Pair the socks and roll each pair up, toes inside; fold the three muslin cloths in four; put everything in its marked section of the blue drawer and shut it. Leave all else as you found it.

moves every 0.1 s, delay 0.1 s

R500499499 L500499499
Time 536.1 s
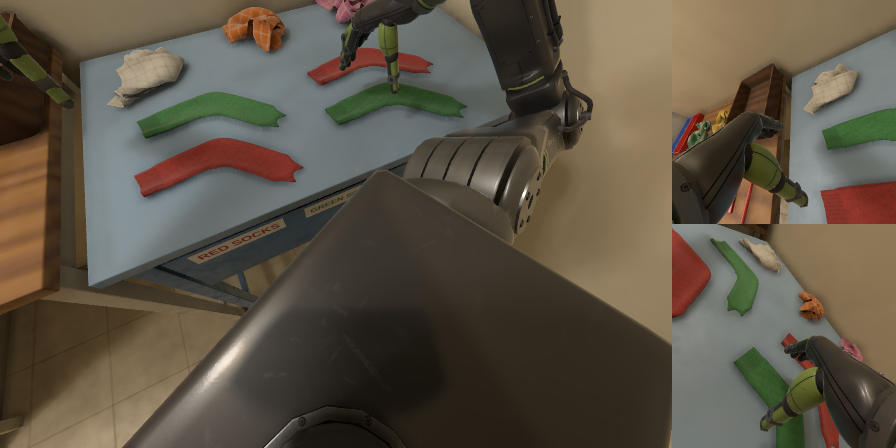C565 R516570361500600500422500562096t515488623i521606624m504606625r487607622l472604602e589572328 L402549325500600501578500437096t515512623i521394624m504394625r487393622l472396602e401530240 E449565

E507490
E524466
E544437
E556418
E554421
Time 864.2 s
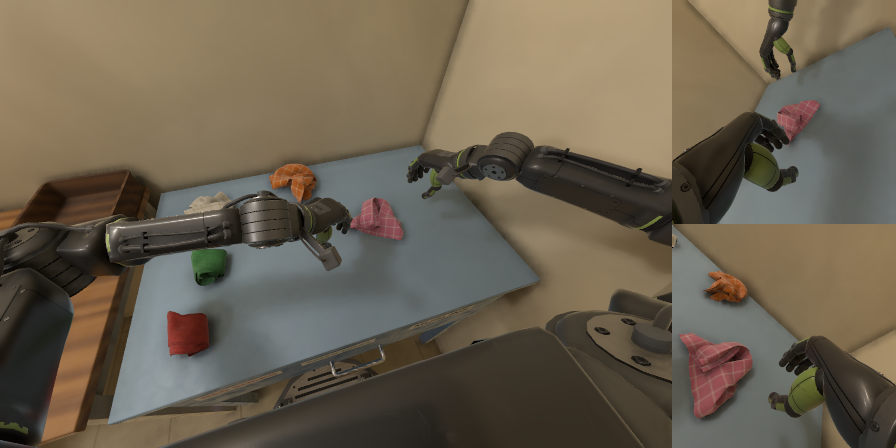C552 R557606364492599515457483588042t515518624i521575625m504575625r487576621l473578609e625556281 L500608325511598514438518424036t515479624i521428625m504427625r487426622l472425609e404568285 E485552

hold
L500501501500499500500r500501500
L501503505499497500500
L503505510498495501500
L505507515498493501500
L508511520497490502500
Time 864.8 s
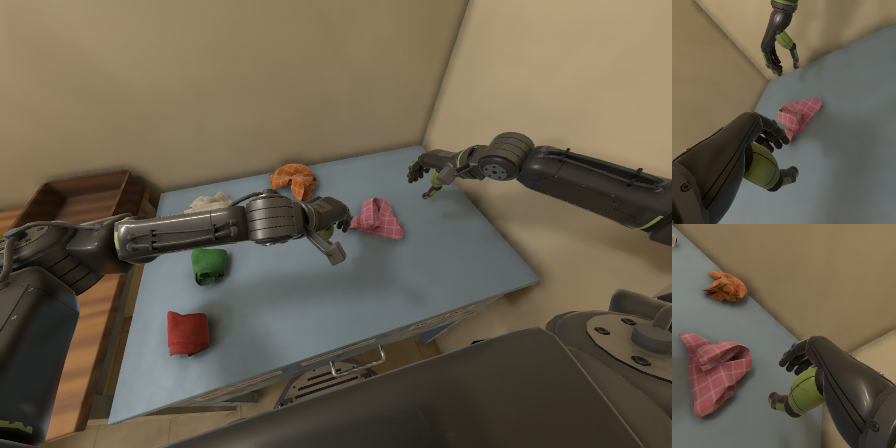C552 R557606364493599515457483588042t515518624i521575625m504575625r487576621l473578609e625556282 L502610328509599512442515420036t515479624i521428625m504427625r487427622l472425609e408570287 E485552

L509514524496488502500
L510514526496487502500
L510515527496486502500m500501500
L509515526497487502500
L508514524497488502500
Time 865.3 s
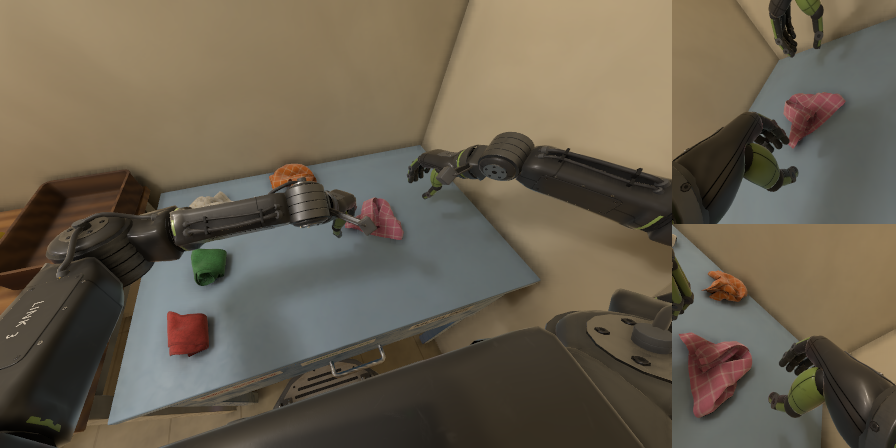C552 R557606364493599515457483589042t515518624i521575625m504575625r487576621l473578609e625556281 L506617341504600506460507409036t515479624i521428625m504428625r487427622l472425609e420572291 E485552

L507513520498491502500
L506513516499493501500e522501505
L504512511499496501500
L503511507500498500500
L502511504
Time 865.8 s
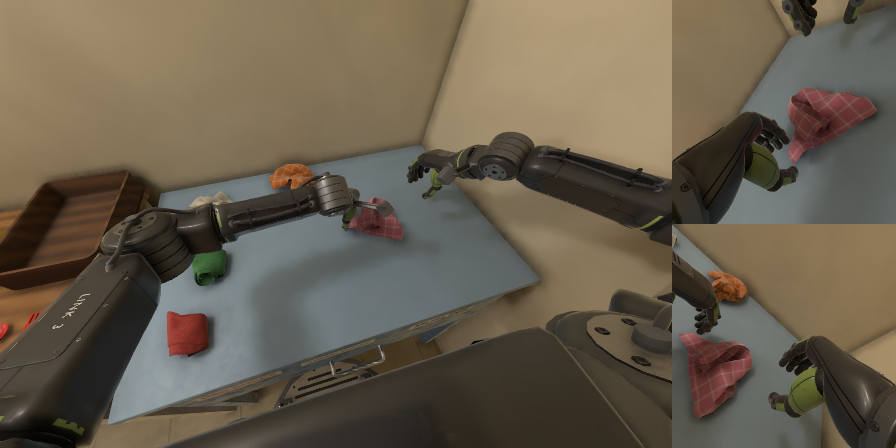C552 R557606364493599515457483588042t515518624i521575625m504575625r487576621l473578609e625556281 L510625351500600501474501403036t515479624i521428625m504428625r487427622l472425609e433574294 E485552

L502511503
L502509502
L501507501
L500504501
L500502500
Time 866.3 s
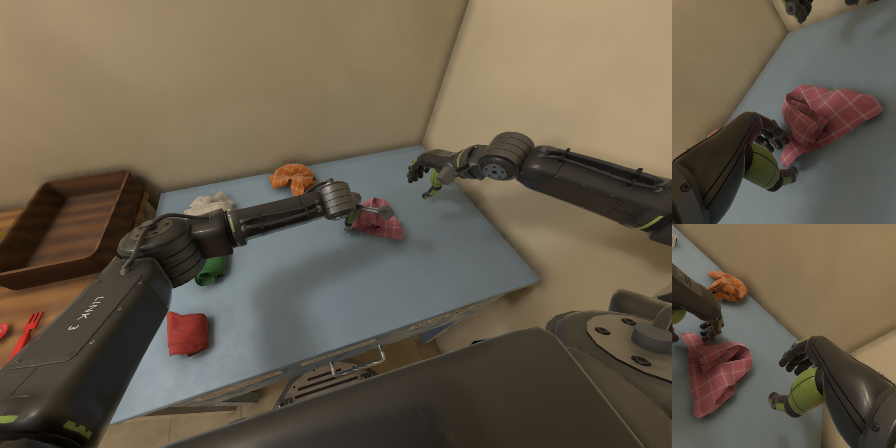C552 R557606364492599515457483588042t515518624i521575625m504575625r487576621l473578609e625556281 L511632354501600502475502403036t515479624i521428625m504428625r487427622l472425609e436577294 E485552

hold
hold
L499499499
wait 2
L499500499
hold
L500501499
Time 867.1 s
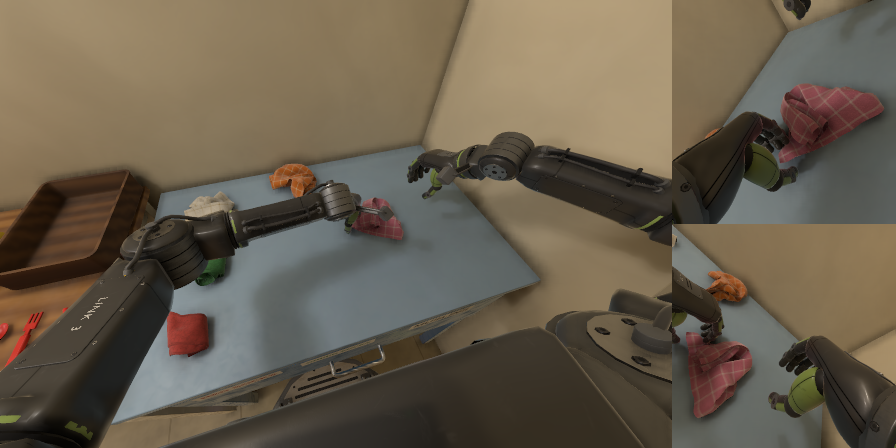C552 R557606364492599515457483588042t515518624i521575625m504575625r487576621l473578609e625556281 L511632354501600502475502403036t515479624i521428625m504428625r487427622l472425609e436578294 E485552

L500501499
L499501498
L499501498
L499501499
L500501499
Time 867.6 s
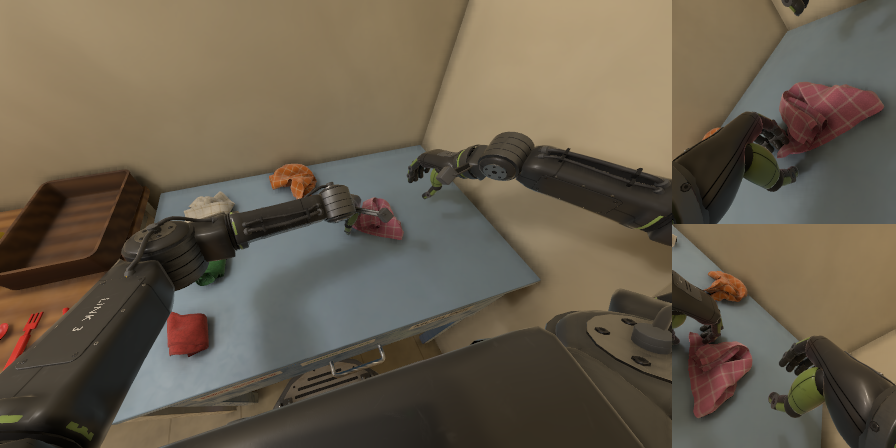C552 R557606364492599515457483588042t515518624i521575625m504575625r487576621l473578609e625556281 L511634354501600502475502403036t515479624i521428625m504428625r487427622l472425609e436578293 E485552

hold
L499501499
hold
Lt501499500
hold
Li500500501
Lt501494500i500504501m500505500r500505500l500505500
hold
Lt500495500i500506500m500505500r500505500l500505500
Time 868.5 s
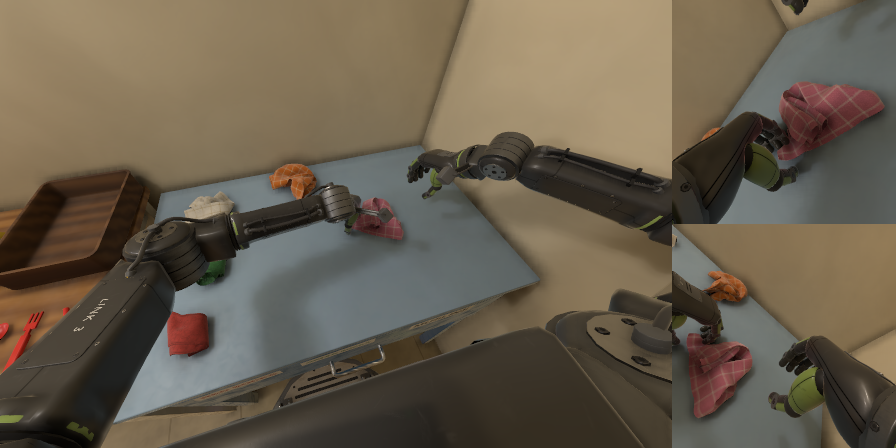C552 R557606364492599515457483588042t515518624i521575625m504575625r487576621l473578609e625556282 L511634354501600502475502403033t515478624i521429626m504429625r487428622l472426609e436579294 E485552

L499501498t500496500i500508499m500505500r500506500l500505500
Lt499496500i500508499m500505500r500505500l500505500
Lt500496500i500507500m500505500r500506500l500505500
Lt500496500i500505500m500505500r500506500l501505500
Lt500495500i500506500m500505500r500506500l501505500
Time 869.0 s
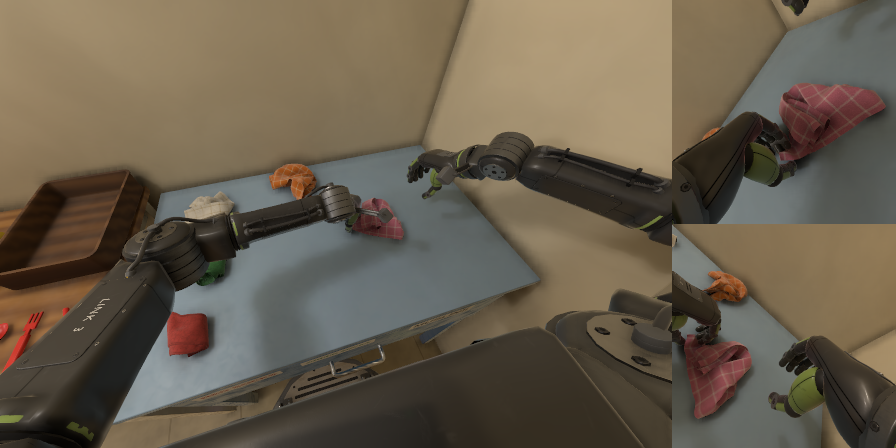C552 R557606364492599515457483588042t515518624i521575625m504575625r487576621l473578609e625556281 L511634354501600502475502403017t515470625i521438626m504438625r487437622l472435609e436579293 E485552

Lt500495500i500507500m500505500r500506500l500505500
Lt500495500i500506500m500506500r500506500l500505500
L499502498t500495500i500507500m500506500r500506500l500505500
Lt500495500i500507499m500506500r500506500l500505500
L499501498t500495499i500508498m500506499r500506500l500505500
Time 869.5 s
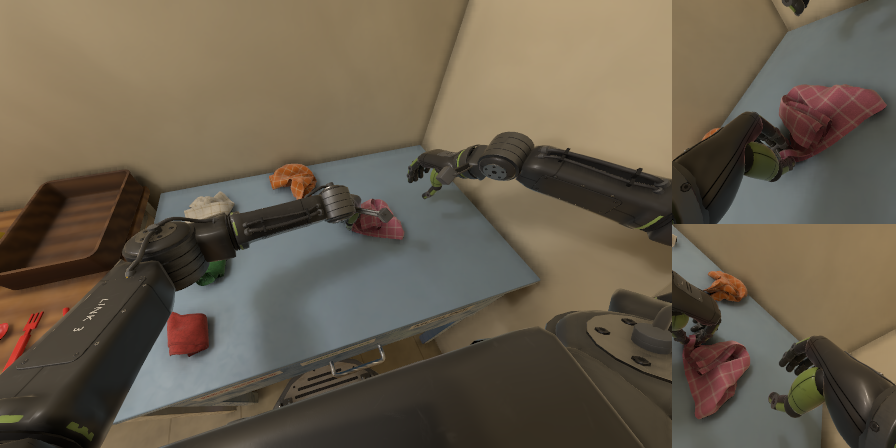C552 R557606364492599515457483588042t515518624i521575625m504575625r487576621l473578609e625556281 L511634354501600502475503403002t515463625i521446626m504446626r487447622l472442609e436579293 E485552

Lt500493500i500504499m500506500l500505500
Li500504499m500501500l500506500
Lt502479492i498513495m500505497
Lt504463481i497523489m501511493
Lt507454471i496530484m501515491
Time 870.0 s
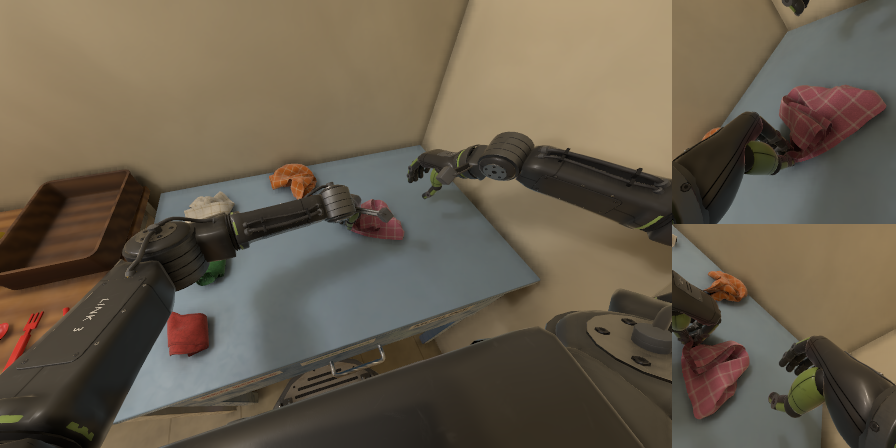C552 R557606364492599515457483588042t515518624i521575625m504575625r487576621l473578609e625556282 L511634354501600502475502403000t515461626i521447626m504450626r487453622l472451609e436579294 E485552

hold
Li496529485
Lm500514492
hold
Lt507456473
hold
L499502498
hold
L499501498
hold
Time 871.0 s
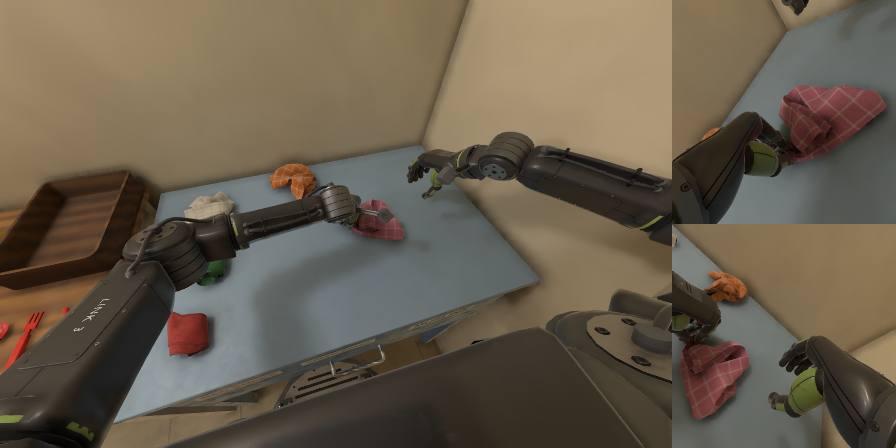C552 R557606364492599515457483588042t515518624i521575625m504575625r487576621l473578609e625556281 L511634354501600502475502403000t515459625i522448626m505450626r487453622l472452609e436579293 E485552

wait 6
L499500498
L498497498
L497493498501500500500
L497489497
L496486496502501499500
L495483496503502499500
L495479496503502499500
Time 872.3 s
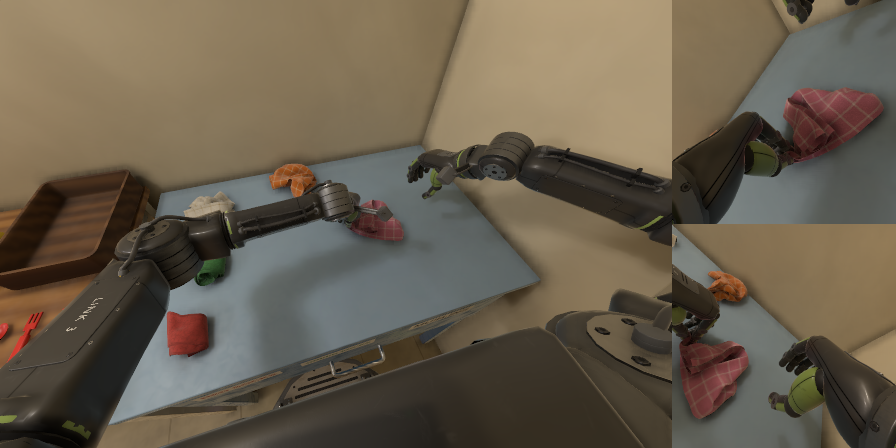C552 R557606364492599515457483588042t515518624i521575625m504575625r487576621l473578609e625556281 L510630353501600504475504403000t515459625i522448626m505450626r487453622l472452609e433577293 E485552

L494476496503502499500
L494474495504502499500
L493473494504502499500
R498498498501500501500 L493472494504502499500e487485501
R497498497501499501500 L491471495504502498500
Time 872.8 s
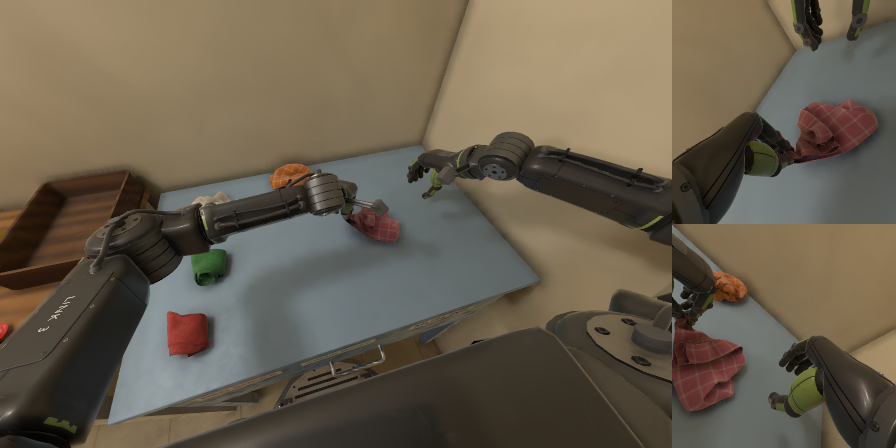C552 R557606364492599515457483588042t515518624i521575625m504575625r487576621l473578609e625556281 L507617351503599511471511405000t515459625i522448626m505450626r487453622l472452609e427573293 E485552

R496499496501497501500 L490470495505503498500
R495498495502495501500 L489468494506503498500
R494498494502494501500 L488467494506502497500
R493498493502493502500 L486466495507502497500
R492498493503492503500 L485465495507503497500
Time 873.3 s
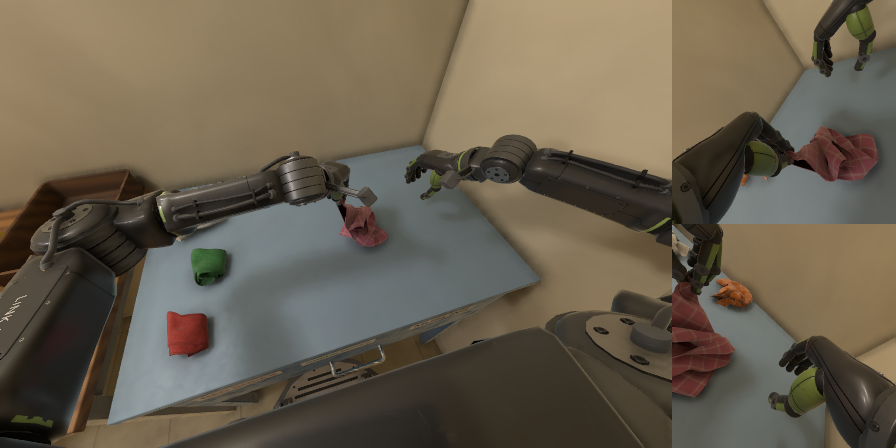C552 R554605362489598517450479584042t515518624i521575625m504575625r487576621l473578609e626555280 L502599349509597522467523408000t515459625i522448626m505450626r487453622l472452609e415565291 E485552

R491497492503491503500 L484463495508503496500e478485492
R489497491503490503500 L483463495508503496500
R489497490504489503500 L483463495508503496500
R489498490504489504500 L483462495508503496500t507457473
R489498491503489504500 L482462495509503496500
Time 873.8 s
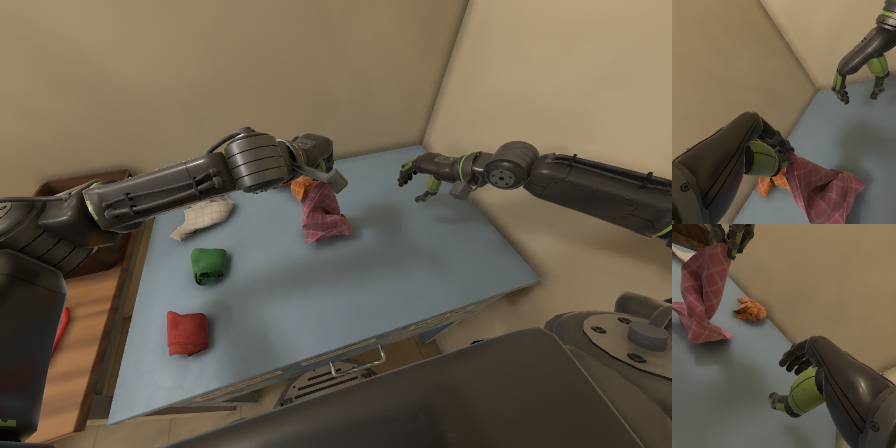C552 R550604358481596520438472574042t515518624i521575625m504575625r487576621l473578609e627554278 L494581347516593534465538414000t514459625i522448626m505450626r487453622l472452609e405560287 E485552

R489497491503489503500 L482462495509503496500
R489497491504489503500 L483463495508503496500
R490497491504490503500 L484464495508503496500e481489486
R491497492503490503500 L484466495508503497500e483488486
R491498492503491503500 L486470496507503497500
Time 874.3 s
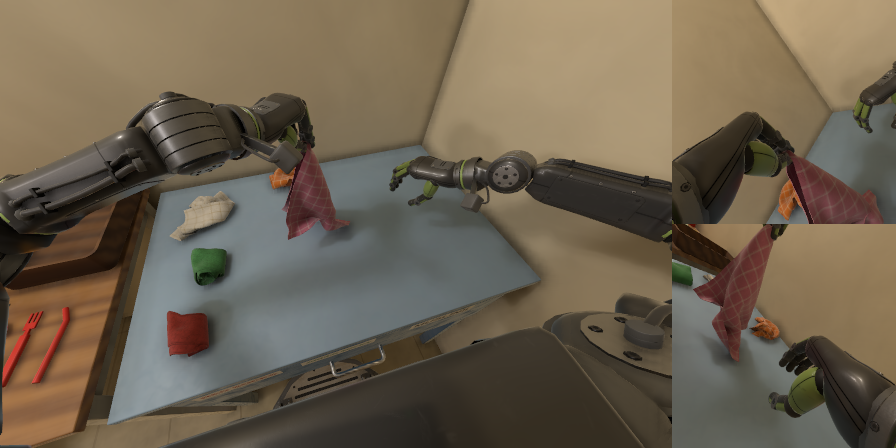C552 R544603354471593522427463558042t515518624i521575625m504575625r487576621l473578609e627554277 L486560346524585548463553424000t514458624i522448626m505450626r487453622l472452609e395554279 E485552

R492498494503492503500 L488474497506502497500
R493498495502494502500 L490481497504502498500
R495498496502495501500 L492483497504501498500
R496498496501497501500 L494488498503501498500
R497498497500498501500 L496492498
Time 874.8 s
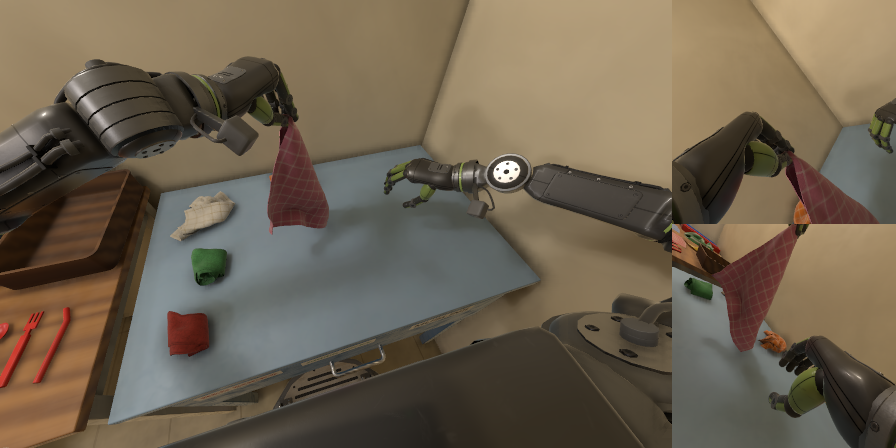C552 R540603352464591521422458546042t515518624i521575625m504575625r487576621l473578609e627555278 L480548345530578555463562431000t514458624i522448626m505450626r487453622l472452609e389552274 E485552

hold
L499498499501500500500
hold
hold
R499499498
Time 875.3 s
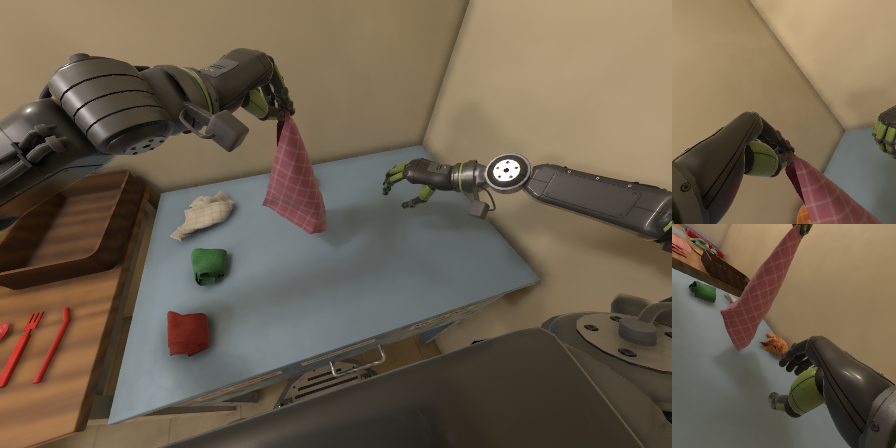C552 R540603351463590521421457544042t515518624i521575625m504575625r487576621l473578609e627555278 L479546345531577556463564433000t514458624i522448626m505450626r487453622l472452609e388551273 E485552

hold
L499499498
R500499499
hold
hold
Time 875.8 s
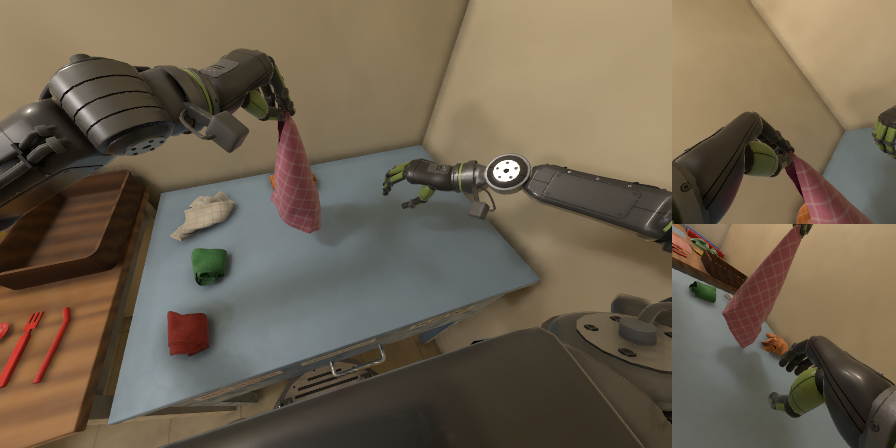C552 R540603351463590521421457544042t515518624i521575625m504575625r487576621l473578609e627555278 L479546344531577556463564433000t514458624i522448626m505450626r487453622l472452609e388551273 E485552

hold
hold
hold
hold
hold
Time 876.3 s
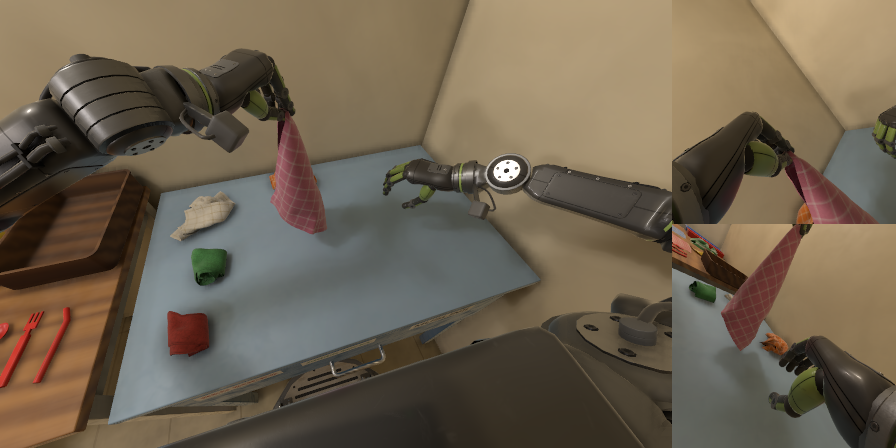C552 R540603351463590521421457544042t515518624i521575625m504575625r487576621l473578609e627555278 L479546344531577556463564433000t514458624i522448626m505450626r487453622l472452609e388551273 E485552

hold
hold
hold
hold
hold
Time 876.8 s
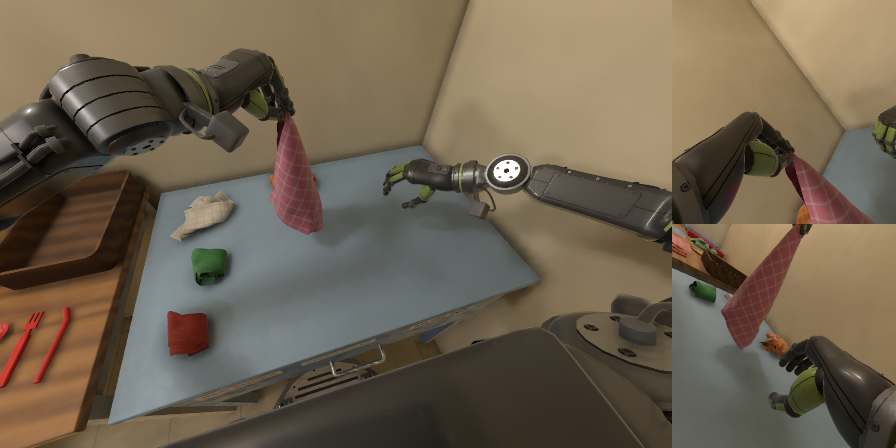C552 R540603351463590521421457544042t515518624i521575625m504575625r487576621l473578609e627555278 L479546344531577556463564433000t514458624i522448626m505450626r487453622l472452609e388551273 E485552

hold
hold
hold
hold
hold
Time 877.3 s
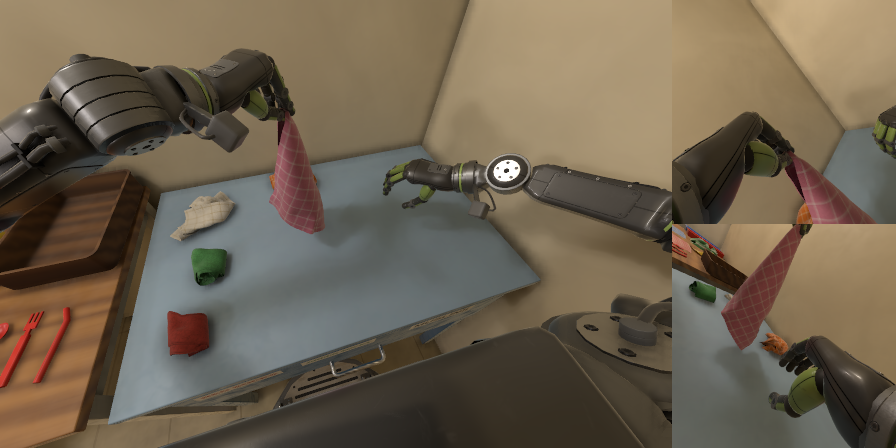C552 R540603351463590521421457544042t515518624i521575625m504575625r487576621l473578609e627555278 L479546344531577556463564433000t514458624i522448626m505450626r487453622l472452609e388551273 E485552

hold
hold
hold
hold
hold
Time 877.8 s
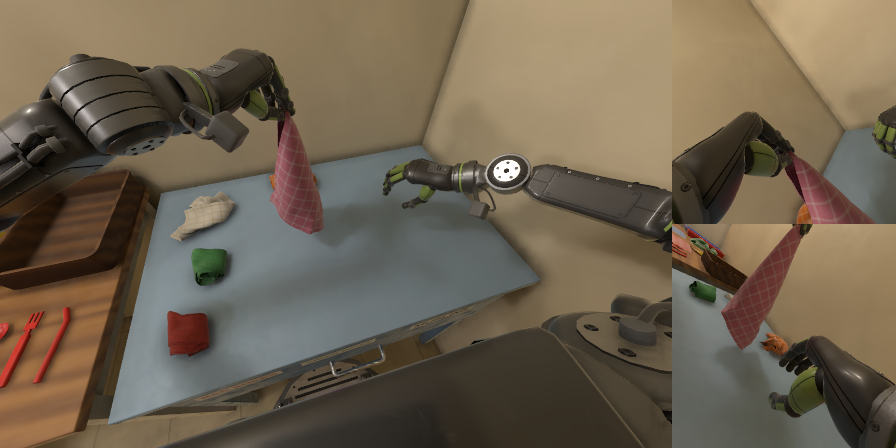C552 R540603351463590521421457544042t515518624i521575625m504575625r487576621l473578609e627555278 L479546344531577556463564433000t514458624i522448626m505450626r487453622l472452609e388551273 E485552

hold
hold
hold
hold
hold
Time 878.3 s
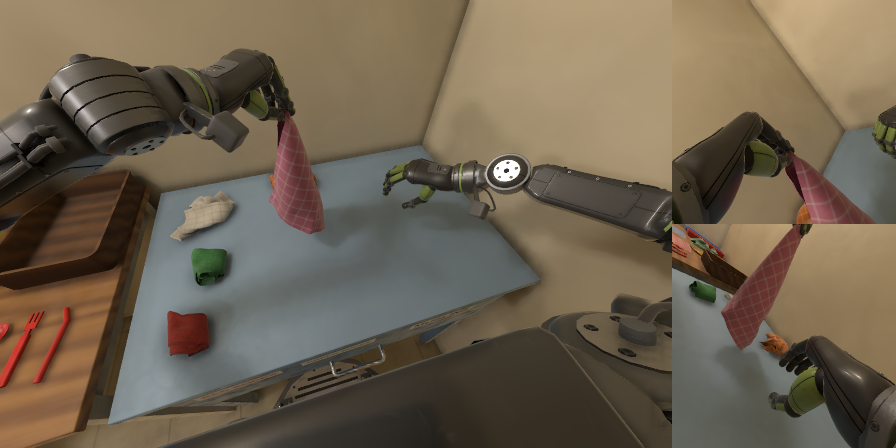C552 R540603351463590521421457544042t515518624i521575625m504575625r487576621l473578609e627555278 L479546344531577556463564433000t514458624i522448626m505450626r487453622l472452609e388551273 E485552

hold
hold
hold
hold
hold
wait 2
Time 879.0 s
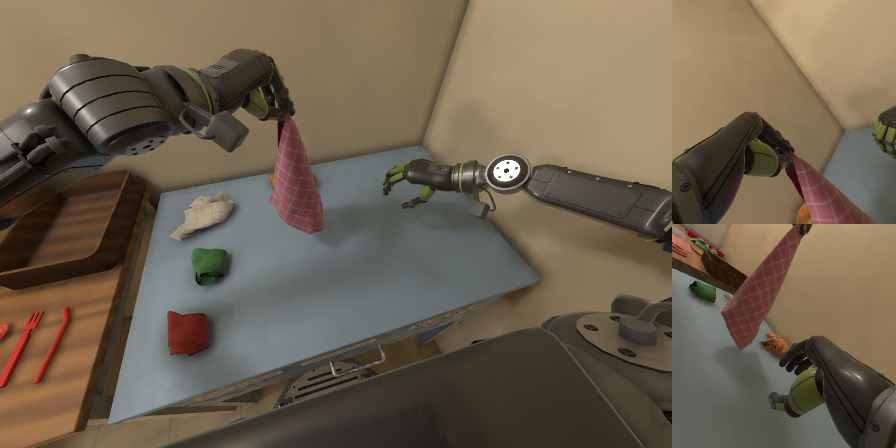C552 R540603351463590521421457544042t515518624i521575625m504575625r487576621l473578609e627555278 L479546344531577556463564433000t514458624i522448626m505450626r487453622l472452609e388551273 E485552

hold
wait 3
R500499499
hold
hold
hold
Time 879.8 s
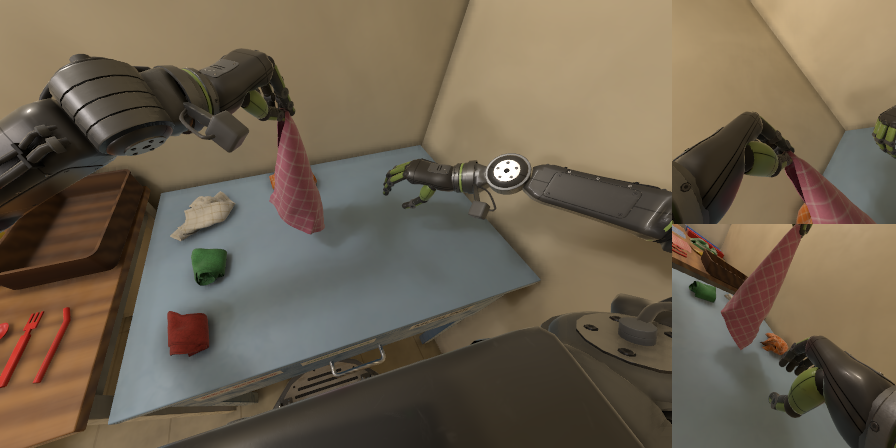C552 R540603351463590521421457545042t515518624i521575625m504575625r487576621l473578609e627555278 L479546344531577556463564433000t514458624i522448626m505450626r487453622l472452609e388551273 E485552

hold
R500498499
Re501505497
R500498499501500500500e497550489 Le500501500
Re486592483
Re482595480
R517501503500507499500
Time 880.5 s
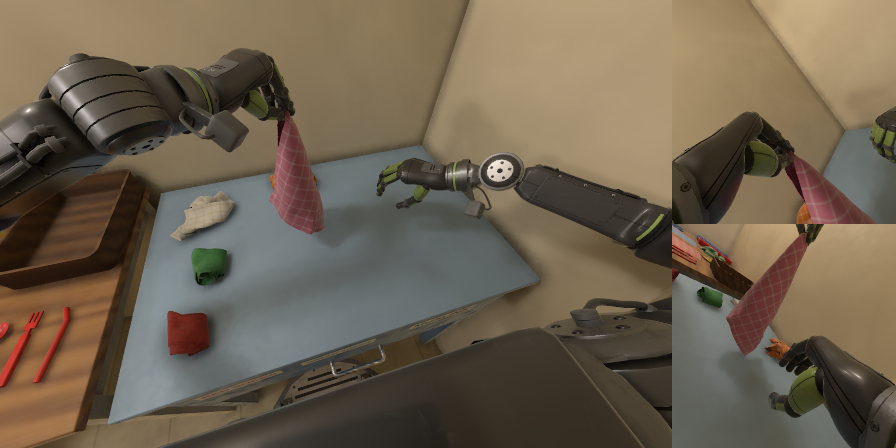C552 R535602350461590519419457539042t515518624i521575625m504575625r487576621l473578609e625564279 L479546344531577556463564433000t514458624i522448626m505450626r487453622l472452609e388552273 E485552

Re491545480
hold
hold
hold
hold
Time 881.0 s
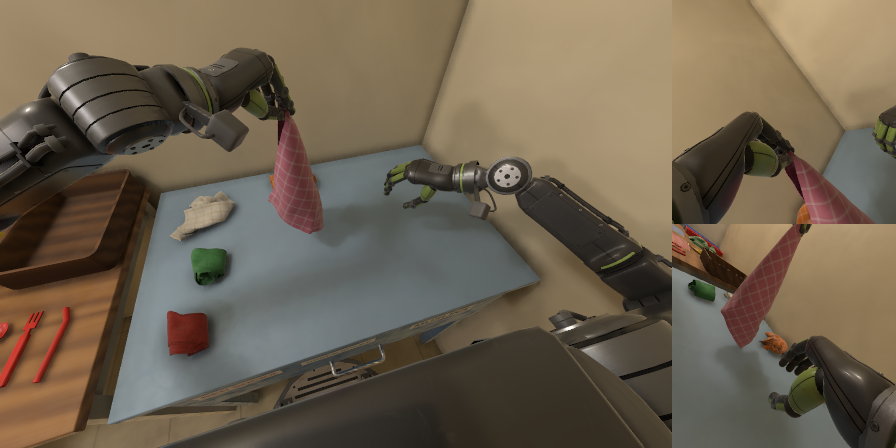C552 R540603351463591521421458545042t515518624i521575625m504575625r487576621l473578609e621583273 L479546344531577556463564433000t514458624i522448626m505450626r487453622l472452609e388551274 E485552

hold
hold
R500498500 L499498499500501500500
R501498501500501500500 L497499500500502500500
R502498502499501499500 L494500502500504500500
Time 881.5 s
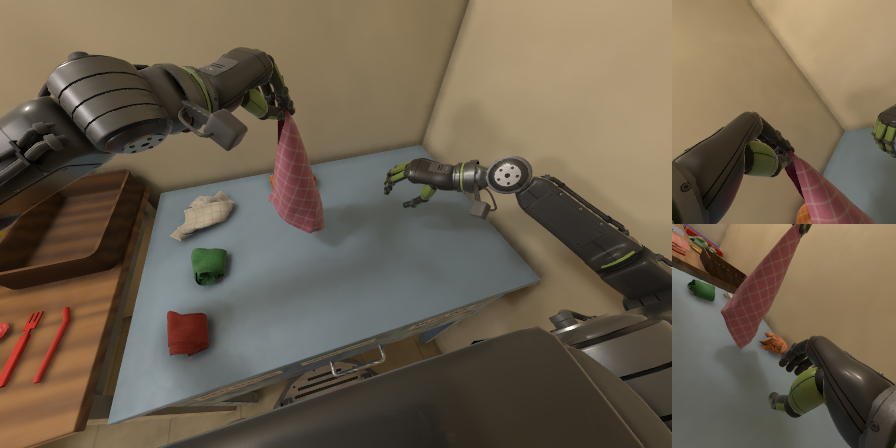C552 R540603352463591521421457545042t515518624i521575625m504575625r487576621l473578609e622582273 L479546345531577556462564433000t514458624i522448626m505450626r487453622l472452609e388551273 E485552

R502498504499502499500 L492500503499507501500
R503498506499503498500 L489500504499509501500
R505498508499503498500 L487500506499510501500
R506498510499504498500 L486500507499513501500
R507498511498505497500 L484500509499515501500
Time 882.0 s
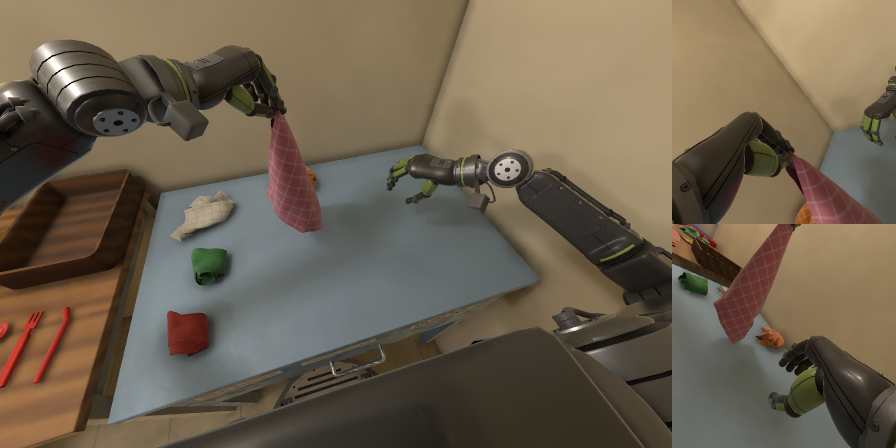C552 R542602355466592521422461549042t515518624i521575625m504575625r487576621l473578609e622581275 L474547347538579549451562439000t514458624i522448626m505450626r487453622l472452609e385550269 E485552

R507497512498505497500e500496506 L482500510499515500500e499501498
R507497513498505497500 L482500510499516500500e503508505
R508498513498505496500 L483500510499517501500
R508497513498505497500 L484500509499517501500
R508497512498505497500 L484500509500516501500
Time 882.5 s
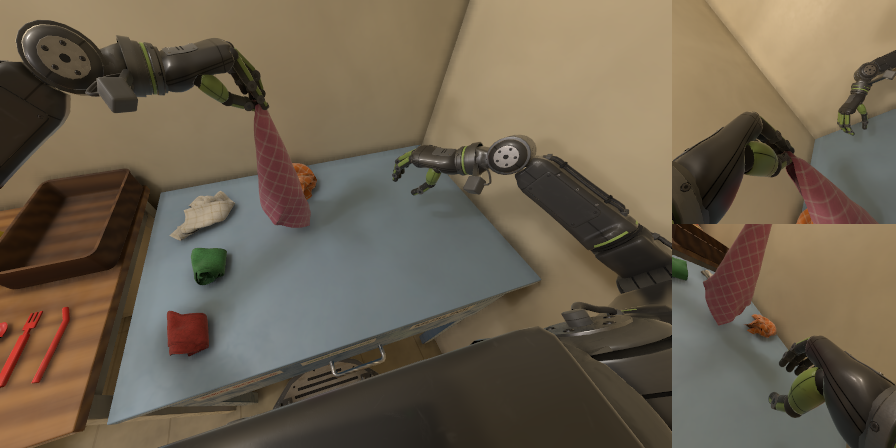C552 R547601363474595520425467558042t515518624i521575625m504575625r487576621l473578609e621579280 L466547353549580534434560454000t513458624i522448626m505450626r487453622l472452609e386552270 E485552

R507498511498505497500 L485500509500516501500
R506497510499504498500 L487500507499514501500
R505497509499504498500 L488500506499512501500
R504498506499503498500 L490499505500509501500
R503498505500502498500 L492499503500507501500t508458474
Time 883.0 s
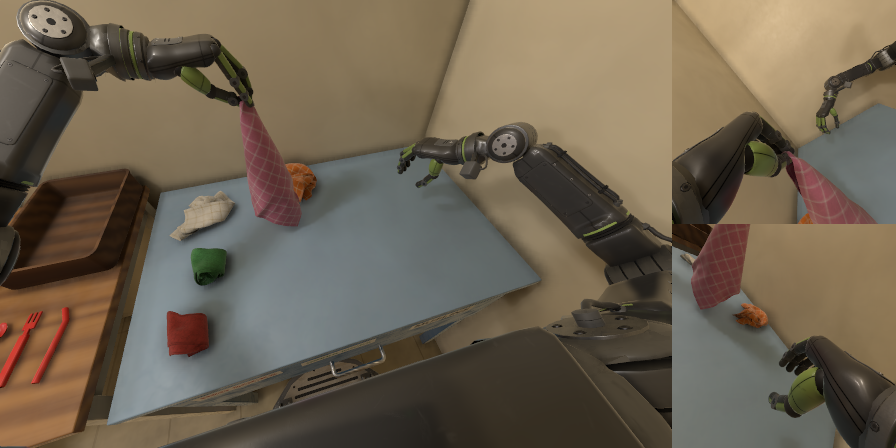C552 R551601369480596518429473565042t515518624i521575625m504575625r487576621l473578609e619579284 L458547358555581519424558472000t513458624i522449626m505450626r487453622l472452609e394555279 E485552

R502498503500502499500 L494499501500505501500
L496499500500503500500
R500499499
hold
L499499499
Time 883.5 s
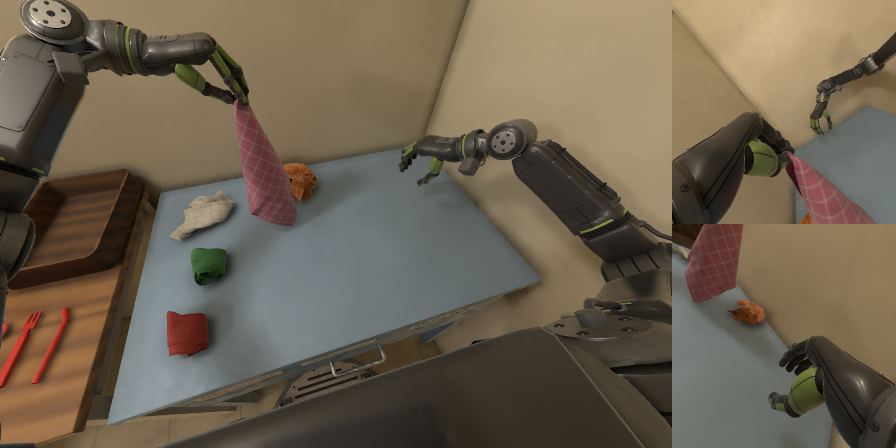C552 R552601370481596518430474567042t515518624i521575625m504575625r487576621l473578609e618579285 L456547359555582516422558477000t513458624i522449626m505450626r487453622l472452609e398553282 E485552

R499498499
hold
hold
hold
hold
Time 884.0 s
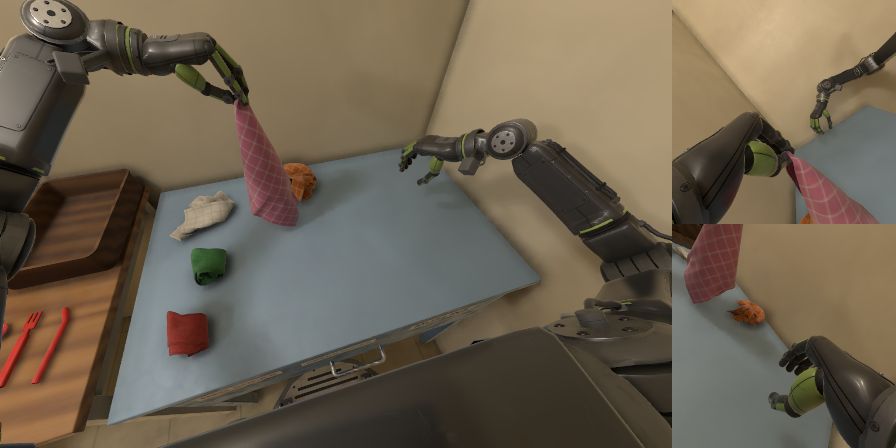C552 R552601371481596518430474567042t515518624i521575625m504575625r487576621l473578609e618579285 L456548359555582516422558477000t513458624i522449626m505450626r487453622l472452609e398553282 E485552

hold
hold
R500499499 L500500498
R501499500500501499500 L501502497500501501500
R502498501 L502505497
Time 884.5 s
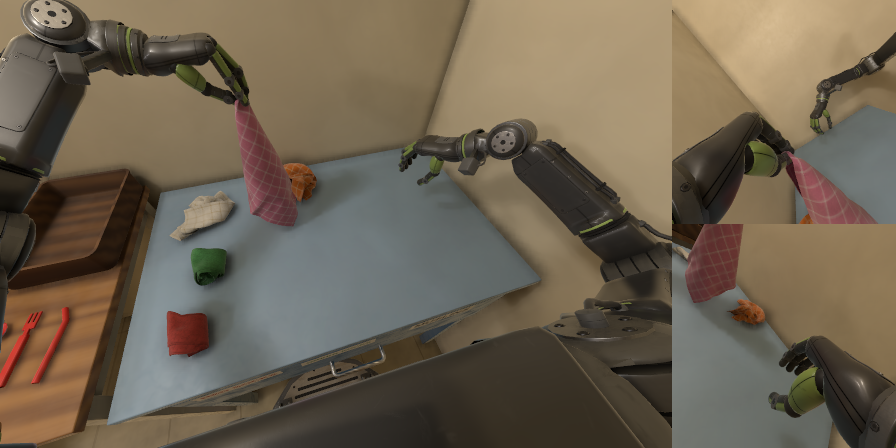C552 R553601371482597518431474567042t515518624i521575625m504575625r487576621l473578609e618579285 L457548359555582516421557477000t513458624i522449626m505450626r487453622l472452609e398554282 E485552

R503498502499501499500 L504508496500500502500
R504498503 L505511495
R505498503499502500500 L505513495499500502500e497503497
R506498504499502499500 L507516494499500503500
R507498506499503499500 L509517493499500503500
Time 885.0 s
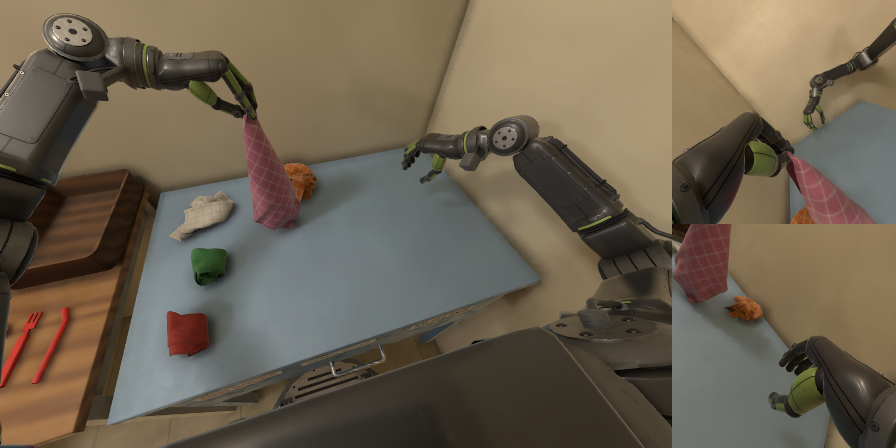C552 R555601373483597517432476569042t515518624i521575625m504575625r487576621l473578609e617579286 L459554357552584515419554477000t513458624i522449626m505450626r487453622l472452609e397556281 E485552

R507498506499503499500 L510520492499501503500
R508497505499502498500 L510521492500501504500
R507498505499502498500 L511521492499500504500
R506498504500502499500 L512520492499500504500
R505498503500502500500 L513519490499500504500
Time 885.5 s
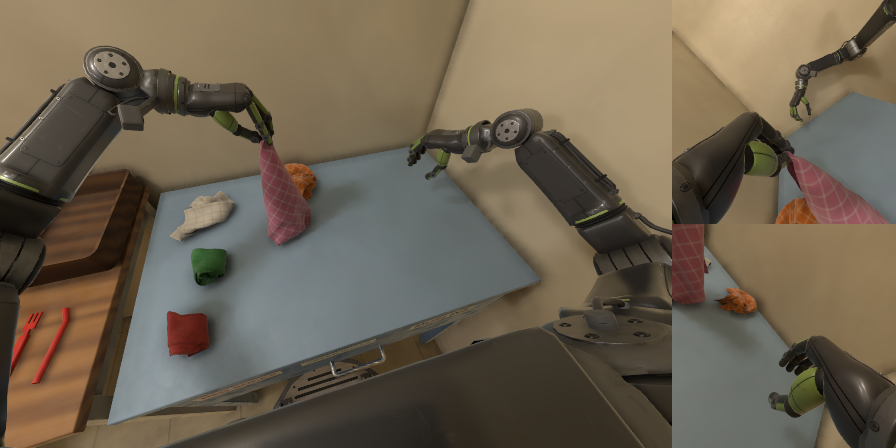C552 R560600377486598516435479573042t515518624i521575625m504575625r487576621l473578609e616578288 L466567353545588513415547476000t513458624i522449626m504450626r487453622l472452609e396561279 E485552

R504498502 L515519489499500504500
R503498501500501499500 L516519489499500504500e500504499
R502498501 L517518489499500504500e501503500
R502498500 L518517489499500504500e502502501
L519518488499500504500e503502502
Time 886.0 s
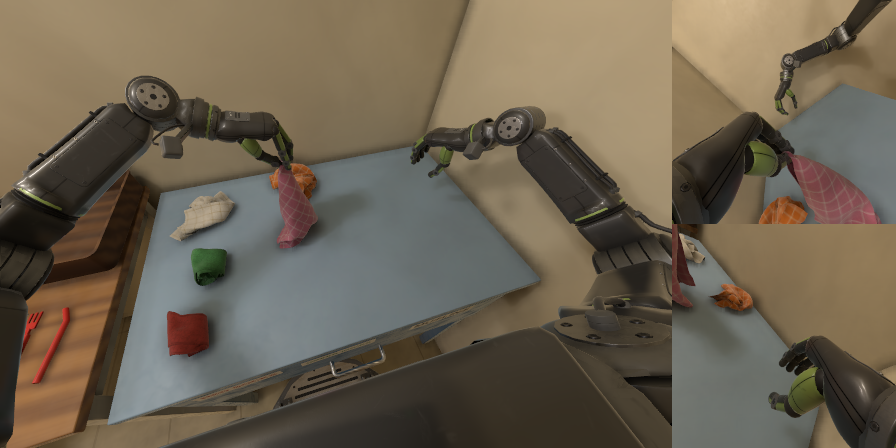C552 R561600378487598516436480574042t515518624i521575625m504575625r487576621l473578609e616578288 L474577349539591511412540475000t513457624i522449626m504450626r487453622l472452609e396563279 E485552

R501499499500500500500 L520518487499500504500
R501499499 L519518487499500504500
R501498499 L519518488499500504500
R501498500 L519518488499500504500
L519518487499500505500
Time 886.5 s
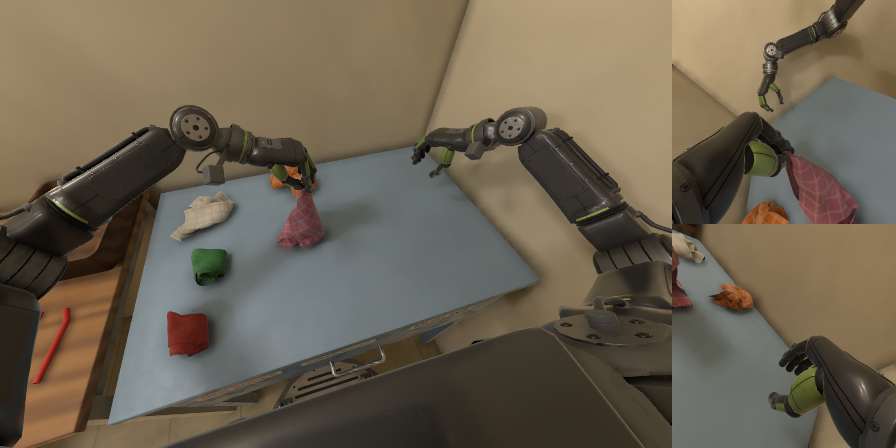C552 R562601378487598516436480574042t515518624i521575625m504575625r487576621l473578609e616578288 L485588343531595509409533474000t513457624i522449626m504450626r487453622l472452609e397565280 E485552

R500499499 L519518487499500505500
R501498499 L519517488499500504500
R501498499 L519517488499500504500
R501499499 L519518488499500504500e511499508
R501499499 L519518487499500504500e511498508
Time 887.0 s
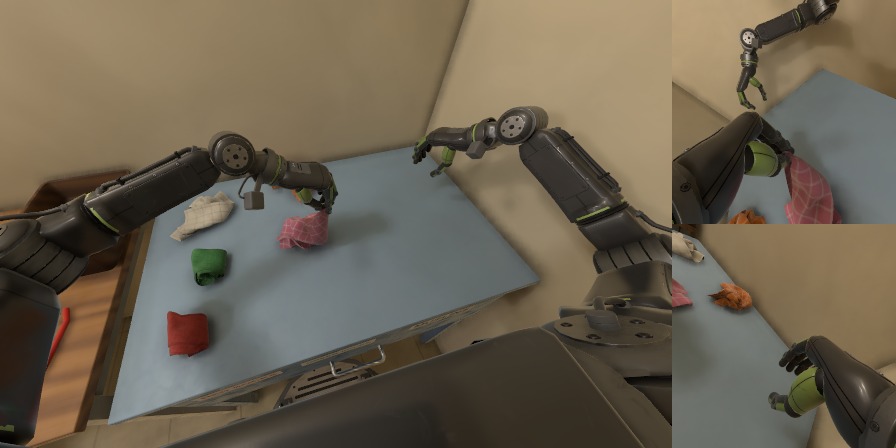C552 R563601378487598516436480574042t515518624i521575625m504575625r487576621l473578609e616578288 L497600336523597506406523474000t513457624i522449626m504450626r487453622l472452609e403565284 E485552

R501498499 L519518487499500504500
R501498499 L519517488499500504500
R501499499 L519517488499500505500
R501499499 L520518488500500505500
R501498499 L520518488500500504500
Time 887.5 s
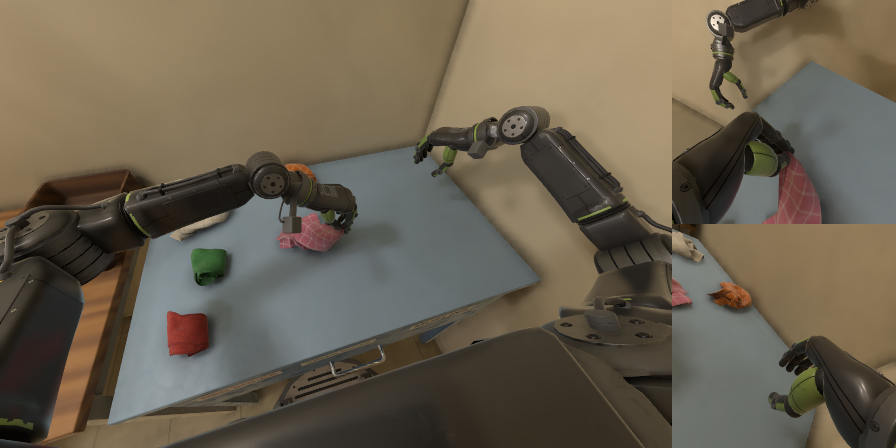C552 R564601379487598516436480574042t515518624i521575625m504575625r487576621l473578609e616578288 L506609331515599504405515473000t513457624i522449626m504450627r487453622l472452609e408566288 E485552

R501498499 L519518488499500504500
L519518488499500504500
R501499499 L519518488499500504500
L518517487499500504500
R501499499 L517516488499500504500e521501507
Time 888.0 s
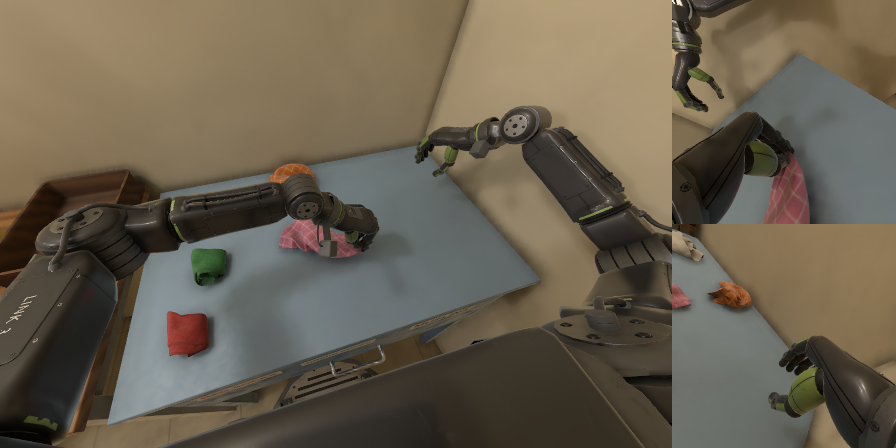C552 R565600379487598516436480574042t515518624i521575625m504575625r487576621l473578609e616578288 L517620325507600502404507473000t513457624i522449626m504449627r487453622l472452609e418568292 E485552

R500498499 L516514490499500504500
R500498499 L514512492500500503500
L510510492500500502500
L508507494500500502500
R499498499 L505505496
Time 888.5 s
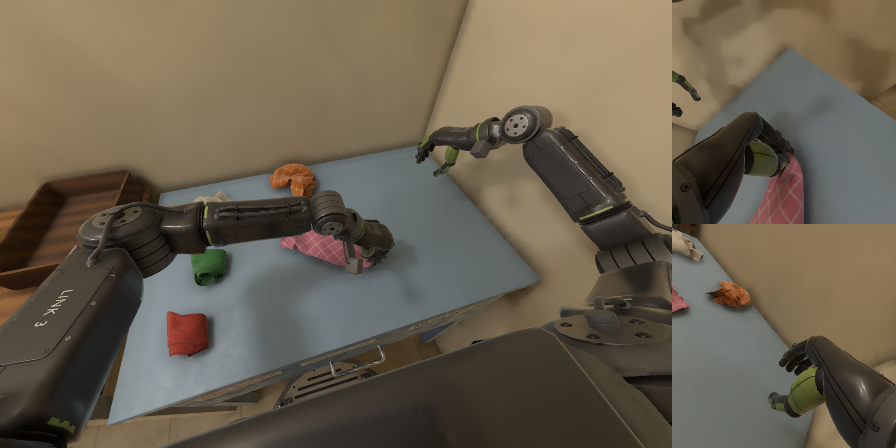C552 R565601379487598516436480574042t515518624i521575625m504575625r487576621l473578609e616578288 L525628320500600501404501473000t513457624i522449626m504450626r487453622l472452609e428570295 E485552

L503503496500500501500
R500499499 L501501497
L500499498500500500500
L500499499
hold
Rt500505500i500496500m500496500r500496500l500496500
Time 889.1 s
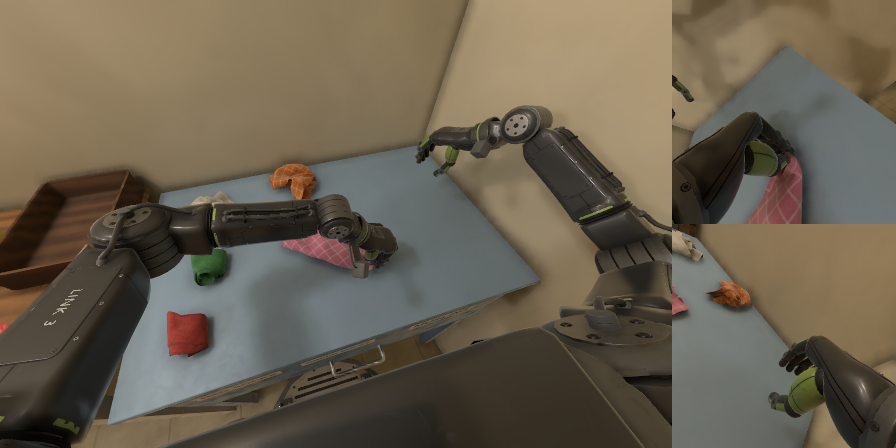C552 R565601379487598516436480574042t515518624i521575625m504575625r487576621l473578609e616578288 L526629320500600500404500473000t513457624i522449626m504450626r487453622l472452609e430571295 E485552

R498499498500499500500t500510499i500495499m500497499
R495499498500497500500t500504500i500496500m500497500
R492499498500495500500t501513498i500493499m500496499
R490500498500494499500t500498500i500501500m500501500
R486501498500491499500i500501500m500501500
